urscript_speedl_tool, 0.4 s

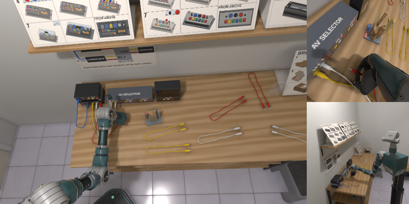R -348 1239 467, -42 89 18, 90 42 3, 0, tips 18 35 106, 19 55 108, 7 45 63, -10 42 56, -22 42 51. Base. Camera 1276, -9 91 42, 100 10 0

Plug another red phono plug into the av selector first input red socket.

speedl(in_tool([0.012, 0.001, 0.003, 0.00, 0.00, 0.00]), a=5)
rq_move(254)
set_thumb([0.000, -0.010, 0.005])
set_index([-0.001, 0.006, 0.004])
set_middle([0.000, 0.000, 0.000])
set_ring([0.000, 0.000, 0.000])
set_little([0.000, 0.000, 0.000])
set_base([0.000, 0.000, 0.000])
